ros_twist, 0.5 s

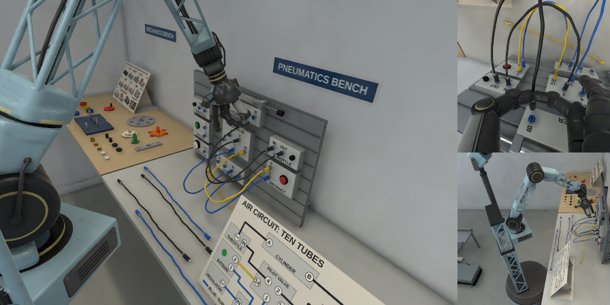R 712 -231 357, 15 -40 -90, 51 81 -28, 0, tips 0 -12 160, 30 94 176, 0 8 162, -30 95 176. Base. Camera -202 -471 769, 84 25 -49, 31 -95 5

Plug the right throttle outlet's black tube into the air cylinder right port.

twist: {linear: {x: 0.015, y: -0.005, z: 0.014}, angular: {x: 0.00, y: 0.00, z: 0.00}}
gripper: {position: 0.000}
thumb: {thumb_x: 0.000, thumb_y: 0.000, thumb_z: 0.000}
index: {index_x: 0.000, index_y: 0.000, index_z: 0.000}
middle: {middle_x: 0.000, middle_y: 0.000, middle_z: 0.000}
ring: {ring_x: 0.000, ring_y: 0.000, ring_z: 0.000}
cmd_vel: {linear: {x: 0.000, y: 0.000}, angular: {z: 0.000}}
